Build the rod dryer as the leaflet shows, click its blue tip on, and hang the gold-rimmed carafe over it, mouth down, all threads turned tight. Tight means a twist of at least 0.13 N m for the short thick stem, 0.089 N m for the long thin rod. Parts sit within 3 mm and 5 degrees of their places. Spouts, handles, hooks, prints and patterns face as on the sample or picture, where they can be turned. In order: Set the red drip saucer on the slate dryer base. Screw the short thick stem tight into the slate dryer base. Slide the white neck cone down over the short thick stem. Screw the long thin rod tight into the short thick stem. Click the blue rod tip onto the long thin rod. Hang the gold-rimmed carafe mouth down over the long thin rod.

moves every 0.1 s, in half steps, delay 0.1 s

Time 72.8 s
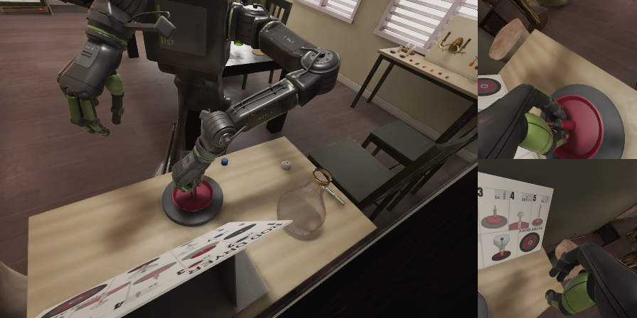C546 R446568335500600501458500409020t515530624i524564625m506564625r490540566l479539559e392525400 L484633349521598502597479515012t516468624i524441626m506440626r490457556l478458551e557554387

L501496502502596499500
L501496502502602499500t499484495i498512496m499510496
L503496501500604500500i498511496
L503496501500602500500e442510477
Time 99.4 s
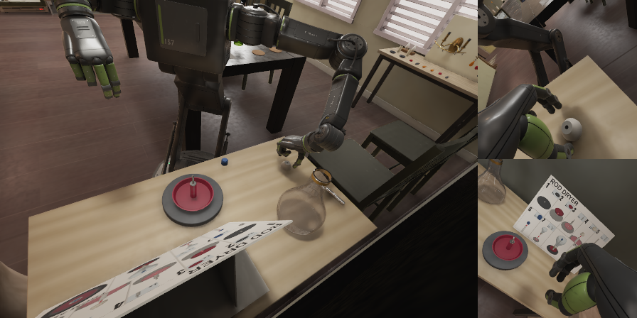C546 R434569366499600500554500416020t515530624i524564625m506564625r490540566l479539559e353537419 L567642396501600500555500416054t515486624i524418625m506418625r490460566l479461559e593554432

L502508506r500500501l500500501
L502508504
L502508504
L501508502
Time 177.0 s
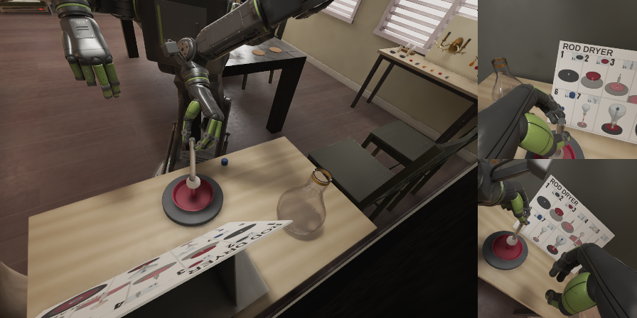C546 R434569366499600500554500416020t515530624i524564625m506564625r490540566l479539559e353537419 L484591350469577444412500548022t516472625i523436625m506436625r490459559l478460554e538513390

Lr500501505l501501504
Lt500499500
Lr500499503l500500503
Lr500500502
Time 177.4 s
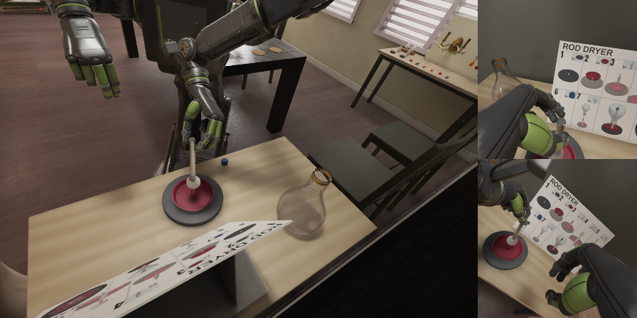C546 R434569366499600500554500416020t515530624i524564625m506564625r490540566l479539559e353537419 L484591350469577444412500548021t515472625i523435625m506435625r490460565l479461558e538513390

Lr500500501
L502478504
L503452507501500502500
L514468529510494498500
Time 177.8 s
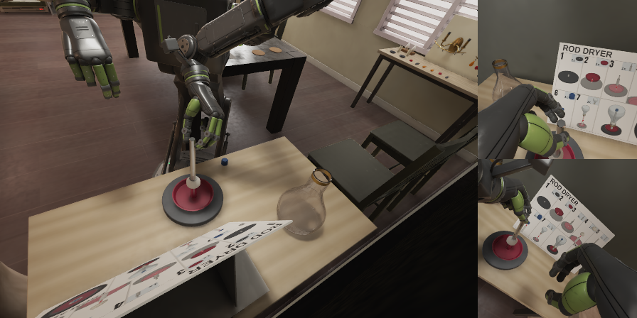C546 R434569366499600500554500416020t515530624i524564625m506564625r490540566l479539559e353537419 L484588350469577444412500548021t515471625i523435625m506435625r490460566l478461559e538512390

L527510554521486493500t500502500i500497500m500497500
L535546566529482492500t500512500i500488500m500488500
L535564566531480491500e488520483
L535572566531478491500e484528478
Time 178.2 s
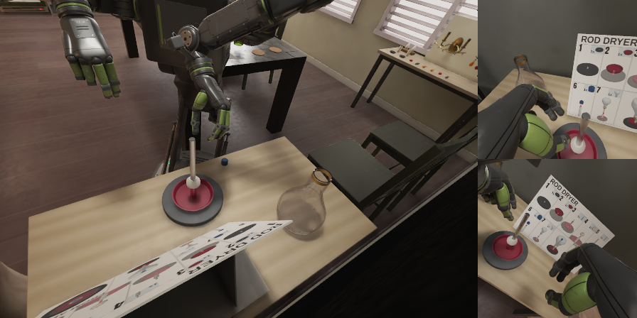C546 R434569367499600500554500416020t515530624i524564625m506564625r490540566l479539559e353537419 L491594363479588457407496537040t515480625i523426625m506426625r490460566l478461559e540512391

L534574564531478491500e485536476
L533576562529476492500e488544472
L534578559529476492500e488550472
L533580557530476494500e492556475
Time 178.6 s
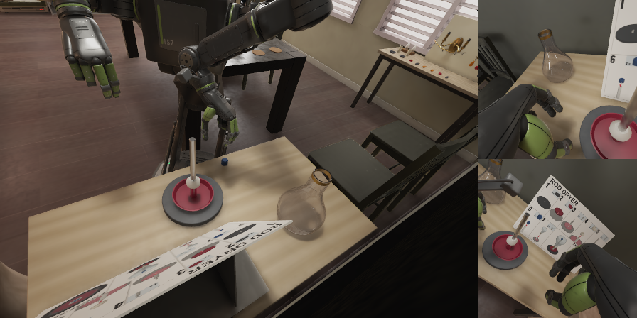C546 R434569366499600500554500416020t515530624i524564625m506564625r490540566l479539559e353537419 L499612377491596475402496519045t515483625i523423625m506423625r490460566l478461559e537521385

L531582556530476494500e500570476
L530582555528474494500e515590478
L529582553525474493500e514590483
L521578539520482496500e513586490
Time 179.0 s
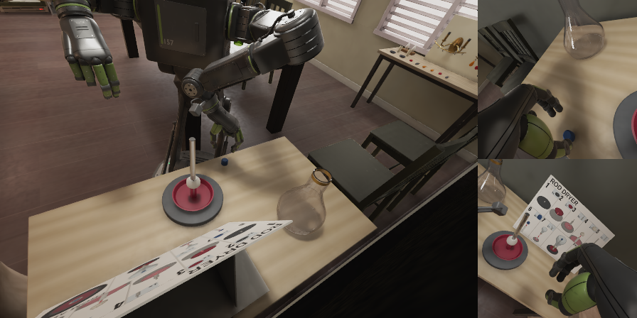C546 R434569366499600500554500416020t515530624i524564625m506564625r490540566l479539559e353537419 L506630389499600495400498499045t515483625i523423625m506423625r490460566l478461559e538539381

L511570521510490498500e513578494
L504546509
L502518504500500500500
L501500502
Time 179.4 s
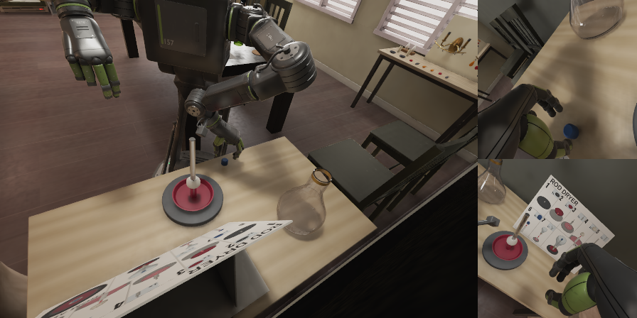C546 R434569366499600500554500416020t515530624i524564625m506564625r490540566l479539559e353537419 L507641392500600500400500495045t515483625i523423625m506423625r490460566l478461559e539550380

hold
hold
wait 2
L498498501
hold
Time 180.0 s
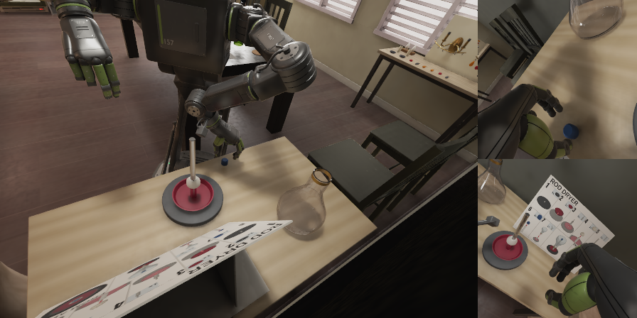C546 R434569366499600500554500416020t515530624i524564625m506564625r490540566l479539559e353537419 L507641392500600500400500495045t515483625i523423625m506423625r490460566l478461559e540550380

hold
Lt500498500i500501500m500502500
L501502502t500495499m500501500
L499506503t500498500
L498508501i500501500
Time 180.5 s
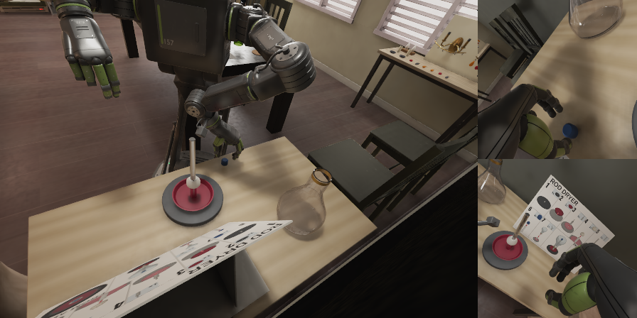C546 R434569366499600500554500416020t515530624i524564625m506564625r490540566l479539559e353537419 L507642392500600500400500495041t515480624i523424625m506424625r490460566l478461559e539550380

L498510501
L498510501
L498510501
L499510503
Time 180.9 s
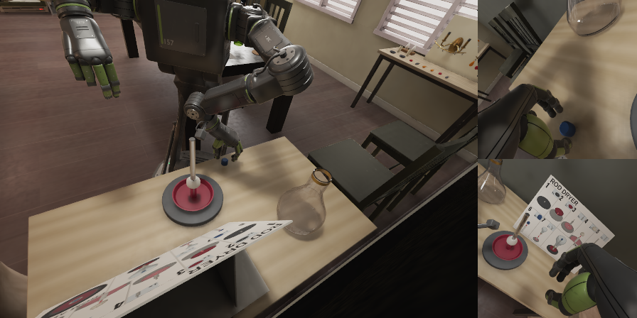C546 R434569366499600500554500416020t515530624i524564625m506564625r490540566l479539559e353537419 L506644392500600500400500495041t515481624i523425625m506424625r490460566l478461559e538552379

L499510503
L501508502
L501508502
L501510502e505518502
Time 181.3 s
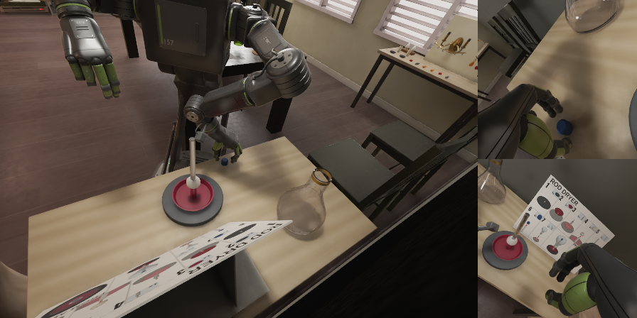C546 R434569366499600500554500416020t515530624i524564625m506564625r490540566l479539559e353537419 L506647392500600500400500495041t515481624i523425625m506424625r490460566l478461559e537554379

L501510502e511526504
L501510502e511524504
L500510500e503518503
L500510500e500508500
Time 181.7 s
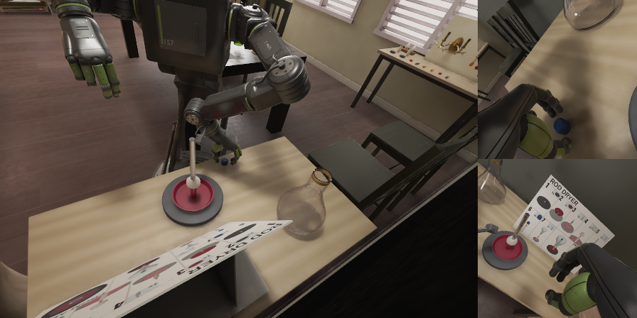C546 R434569366499600500554500416020t515530624i524564625m506564625r490540566l479539559e353537419 L506649392500600500400500495041t515481624i523425625m506424625r490460566l478461559e539559380

L501510502e496506500
L501498502e498502501
Lt500501500m500501500
hold
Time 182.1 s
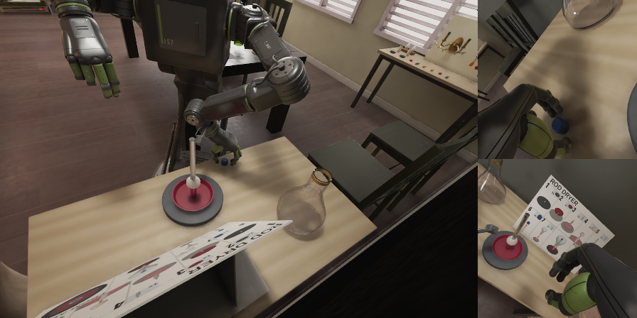C546 R434569366499600500554500416020t515530624i524564625m506564625r490540566l479539559e353537419 L506649392500600499400499495041t515481624i523425625m506424625r490460566l478461559e539559380

hold
hold
hold
R501496502 L500494504
L502490504t500494500i500505500m500505500
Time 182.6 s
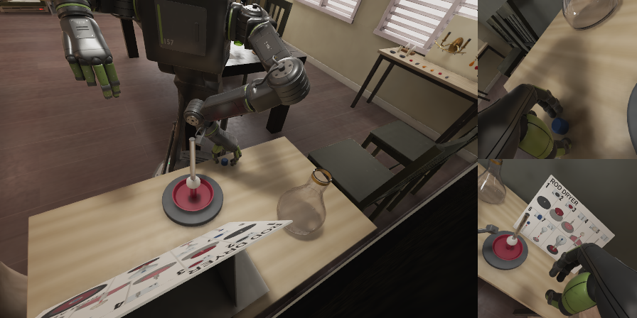C546 R434569367499600500554500416020t515530624i524564625m506564625r490540566l479539559e353537419 L506649392500600500400500495041t515481624i523425625m506425625r490460566l478461559e539559380

L501492502t500488500i500511500m500511500
Li500511500m500511500
Lt500499500i500502500m500501500
Lt500495498i500502499m500502499r500500499
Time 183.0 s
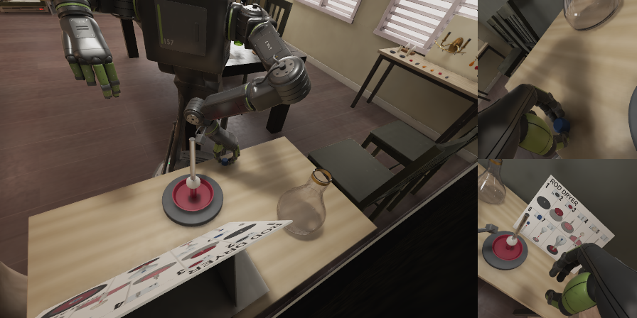C546 R434569366499600500554500416020t515530624i524564625m506564625r490540566l479539559e353537419 L506648392500600500400500495022t515472624i523435625m506435625r490460566l478461559e539558380

Lt501487497i500505499m500505498r500500497l501499498
Lt502480494i499509498m500510497
Lr500500497l501499497
Li499509498m500510497r500500497
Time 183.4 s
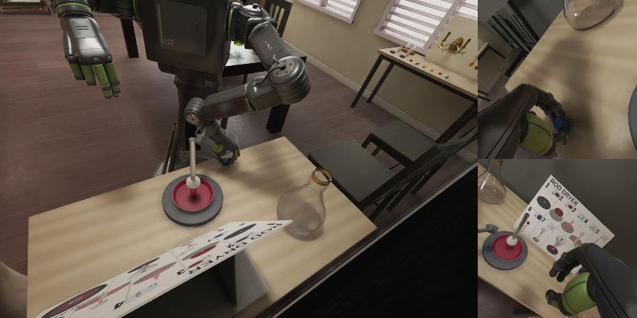C546 R434569366499600500554500416020t515530624i524564625m506564625r490540566l479539559e353537419 L506648392500600500400500495018t515468623i524435625m506435625r490460563l479460557e539558380

Ll500500498
Li498509497r500500497l500500498
Li498509497l500500498
Lr500499497l500499498
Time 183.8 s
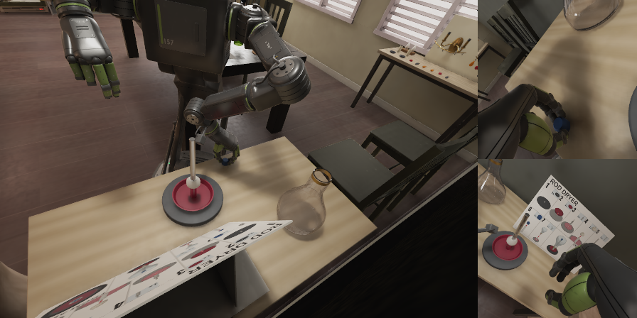C546 R434569366499600500554500416020t515530624i524564625m506564625r490540566l479539559e353537419 L506648392500600500400500495018t515469624i524436625m506436625r490460559l479460554e539558380

hold
Lr500499498l500499498
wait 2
L500472500r499499499l500499499
L499442498500502500500
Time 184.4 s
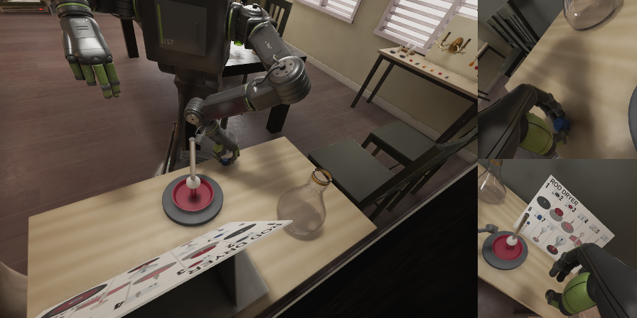C546 R434569366499600500554500416020t515530624i524564625m506564625r490540566l479539559e353537419 L506648392500600500400500495018t515469624i524436625m506436625r490459557l478459552e539558380

L492416486500510500500
L487404475500518500500r500498499
L483398470500524500500
L482398469500526500500
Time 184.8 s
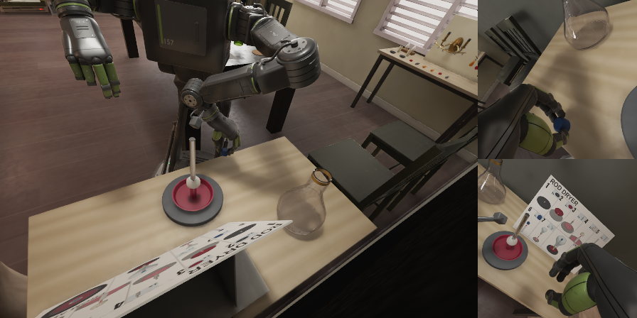C546 R434569366499600500554500416020t515530624i524564625m506564625r490540566l479539559e353537419 L504627387499600500400499507018t515469624i524436625m506436625r490457556l478458551e542543381

L481398467500526500500
L482400464502524499500e500416520
L479402461499524498500e491408524
L476402458499526498500e488412529
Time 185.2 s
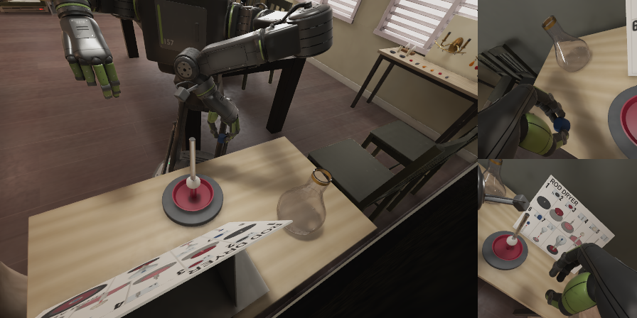C546 R434569366499600500554500416020t515530624i524564625m506564625r490540566l479539559e353537419 L500605379499600500403499526018t515469624i524436625m506436625r490457556l478458551e543526385

L474406455500526500500e492422532
L471410447500524500500e494442527
L468418440500526500500e492464517
L465428434500526500500e482464514
